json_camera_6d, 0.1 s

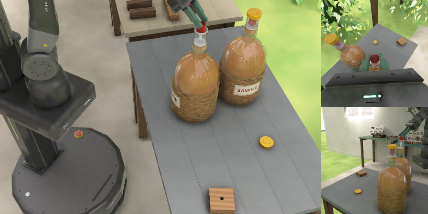R 132 -277 1213, 60 76 27, -56 63 -54, 27. Camera 1171, 0 -65 -76
{"arm": {"position": [0.132, -0.277, 1.213], "rotation": [0.577, -0.171, -0.799, -0.559, 0.631, -0.539], "gripper": 0.027}}

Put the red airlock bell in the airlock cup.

{"arm": {"position": [0.132, -0.271, 1.221], "rotation": [0.577, -0.171, -0.798, -0.558, 0.631, -0.539], "gripper": 0.000}}
